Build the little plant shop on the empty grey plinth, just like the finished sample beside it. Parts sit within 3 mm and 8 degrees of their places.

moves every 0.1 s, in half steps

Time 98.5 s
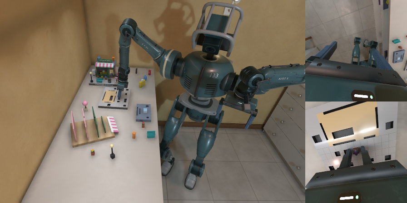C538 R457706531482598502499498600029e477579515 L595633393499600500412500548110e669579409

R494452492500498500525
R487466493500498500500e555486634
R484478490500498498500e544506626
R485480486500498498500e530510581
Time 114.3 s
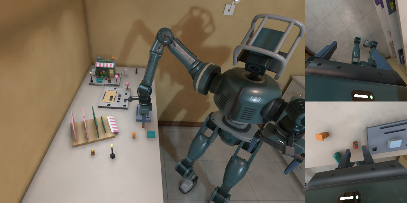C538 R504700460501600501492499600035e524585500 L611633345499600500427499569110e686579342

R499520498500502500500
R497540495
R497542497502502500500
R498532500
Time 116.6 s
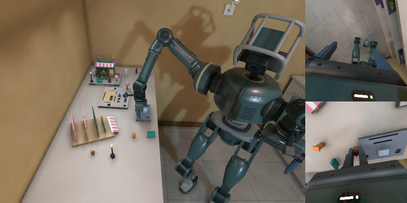C538 R494699470501600500494500600016e526588509 L611633345499600500427499568110e686579342

R435484577502502500500e515516543
R434490579502502500500e509520533
R434494579502502500500e505524530
R435494577500504500500e500530527
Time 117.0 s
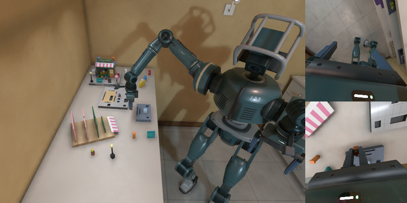C538 R480696487501600501496499600016e528593518 L611633345499600500427499568110e686579342

R435496577e496534524
R435500577502502500500e492540519
R435506577e490546516
R437510576501502502500e485554513
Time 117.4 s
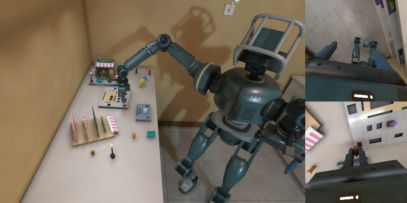C538 R466696504502600501498499600016e527602522 L611633345499600500427499569110e686579342

R446518563e484554508
R457526550502502500500e485556505
R474532531e489548504
R488530516e493534503
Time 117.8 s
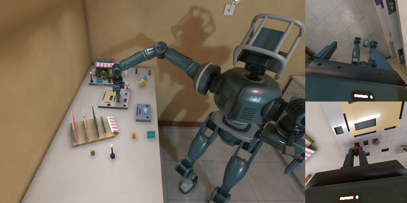C538 R458701515502600501499499600016e524614524 L610633345499600500427499569110e686579342

R495518505
hold
hold
hold
R500502500
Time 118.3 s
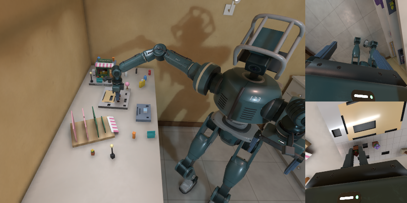C538 R457703516501600502499498600016e523616524 L611633345499600500427499568110e686579342

R502506500
R502508500
R500508498
R500506500
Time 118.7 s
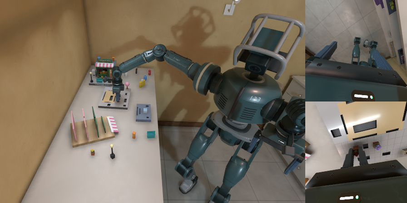C538 R457705516501600502499498600016e523617524 L611633345499600500427499568110e686579342

R500504500
R500504500
R500508500
R500508500
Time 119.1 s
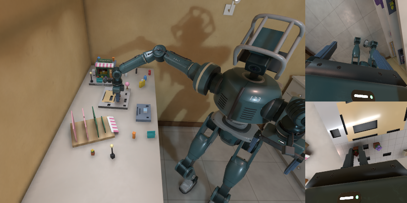C538 R457706516501600502499498600016e523618524 L611633345499600500427499569110e686579342

R500508500
R500510500
R500510500
R500508500
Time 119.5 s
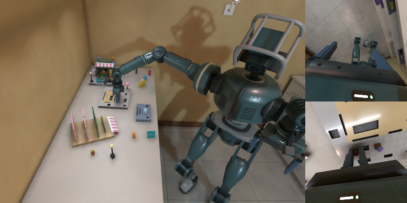C538 R457708516501600502499498600016e523620525 L611633345499600500427499569110e686579342

hold
hold
hold
R500502500498500500513
hold
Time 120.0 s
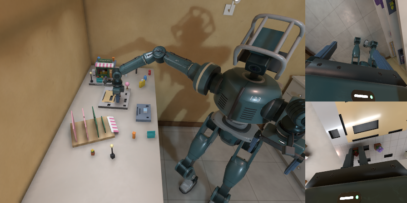C538 R457708516502600501499499600020e523620525 L611633345499600500427499569110e686579342

hold
hold
hold
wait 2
R500474498
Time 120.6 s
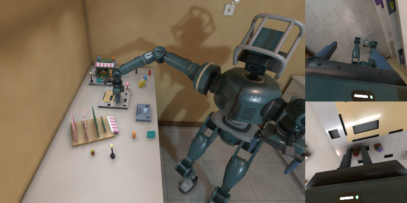C538 R457708516502600501499499600029e523620525 L611633345499600500427499568110e686579342

R504450493500500500509
R516434477
R532436460500498500500
R546446443
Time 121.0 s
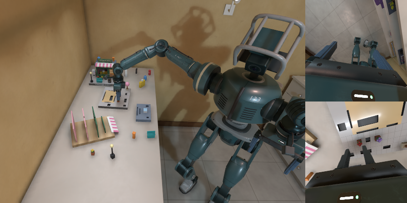C538 R460696511501600501499499600038e526607524 L611633345499600500427500568110e686579342

R558462429500496498500e522428485
R564476423500496498500e517438479
R564484419500496498500e515448481
R565490417498496500500e511458480
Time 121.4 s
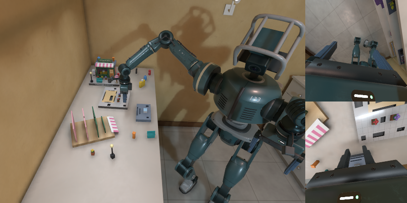C538 R473690495501600502496498600038e530593520 L611633345499600500427500569110e686579342

R565494417498496500500
R567500417500494500500
R565502417
R564504419499496498500e493476459
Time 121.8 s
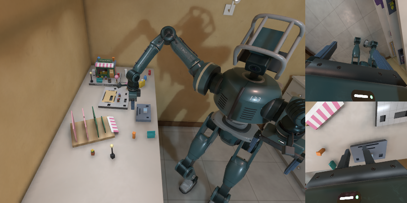C538 R487690477501600502493498600038e530586514 L611633345499600500427500568110e686579342

R564504419499496498500
R564506419498496500500
R565508417498496500500e484490455
R564512419500496500500e478502456
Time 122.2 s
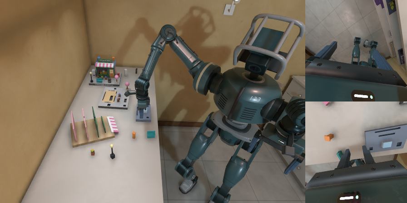C538 R501691459501600501489499599038e528582503 L611633345499600500427500569110e686579342

R564516421500494500500e472518463
R556522427e469530468
R548524437498498500500e470526460
R533528456e473524467
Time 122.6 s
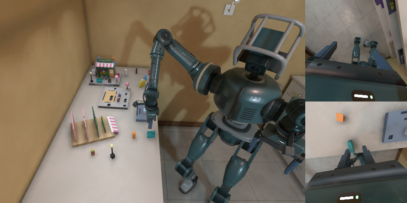C538 R513696443501600502486499599038e522586494 L611633345499600500427500568110e686579342

R520526476499498498500e477528482
R509518490e486522497
Re496508501
hold
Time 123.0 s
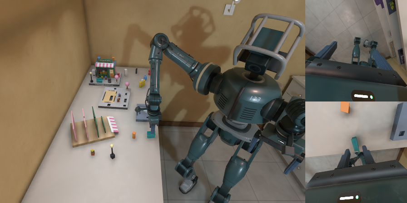C538 R516699440502600501485499599038e518590492 L611633345499600500427499569110e686579342

hold
R496522499500498502500
R493542496499498504500
R495544497
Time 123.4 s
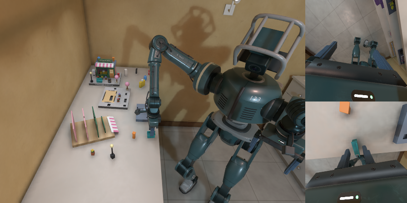C538 R515705439500600501484499599038e517592488 L611633345499600500427499568110e686579342

R499534498
R500524500e490520489
R500514500e493518503
R500506502e497512505
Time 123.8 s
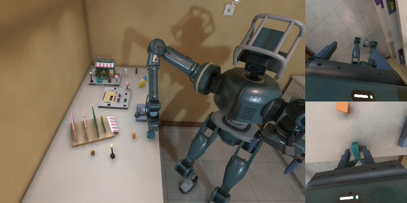C538 R515710439500600500485500599038e515595486 L611633345499600500427499568110e686579342

Re500502502
R500500500
R500500500500500500472
hold
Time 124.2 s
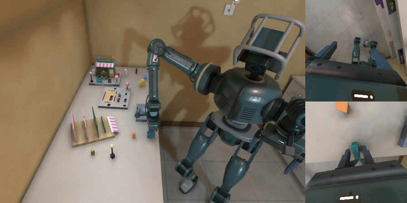C538 R515710439500600500485500599032e515596486 L611633345499600500427499569110e686579342

R500500500
hold
hold
hold
hold
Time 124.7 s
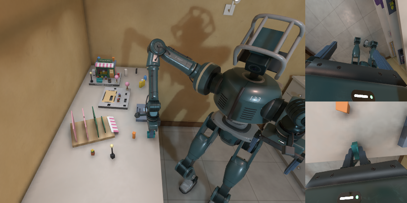C538 R515710439500600500485500599017e515596486 L611633345499600500427499569110e686579342

hold
R494480507500496500500
R487460520500490500500
R478454540500480500500
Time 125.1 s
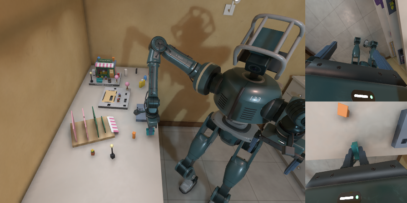C538 R513704442500600500479500598017e516594491 L611633345499600500427499569110e686579342

R467460560500468500500
R461470571500464500500
R458480574502462500500
R456486574502462500500e532506565
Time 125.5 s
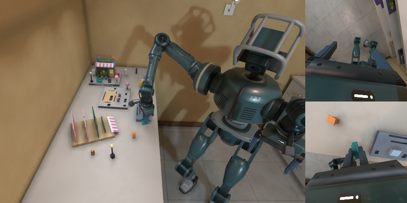C538 R505698457500600500454500589017e522596512 L611633346499600500427499569110e686579342

R456490574502462500500e531498551
R456492574501462502500e531496542
R455494576500462502500e529494534
R456494574500462500500
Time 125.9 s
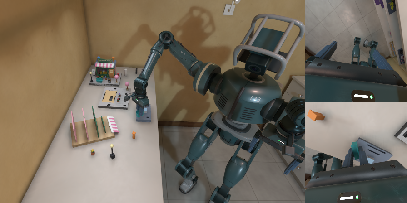C538 R496696473501600500432500573017e529596521 L611633345499600500427499568110e686579342

R456494574502462500500
R455496576501460502500
R455498576501460502500
R456498574502462500500
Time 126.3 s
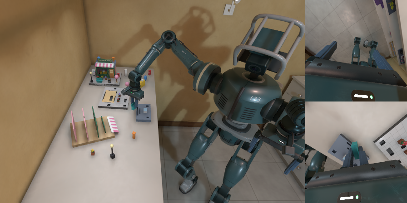C538 R487695488500600500416500554017e534597527 L611633345499600500427499569110e686579342

R456500574500462500500
R456502574500462502500
R458504574501462502500
R458506574502462500500
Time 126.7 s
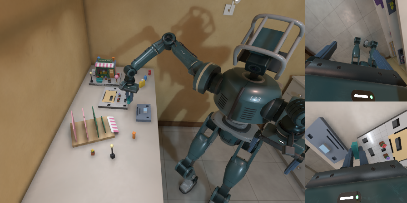C538 R477696506501600501403501525017e535600531 L611633345499600500427499569110e686579342

R456510572502462500500
R460516565500466500500
R469524554500472502500
R479530536501480502500
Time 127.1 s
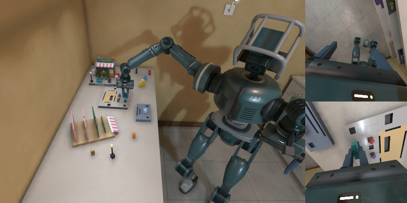C538 R470700519501600500400501503017e534608533 L611633345499600500427499569110e686579342

R488530518502490500500
R497518505
hold
R500500500
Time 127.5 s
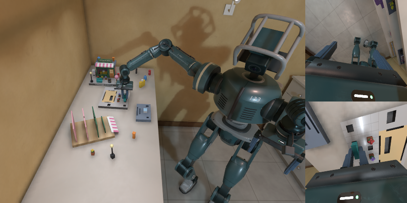C538 R469703520501600501400501500017e532611532 L611633345499600500427499569110e686579342

hold
hold
R502502500
R504506499502500500500
R502508499
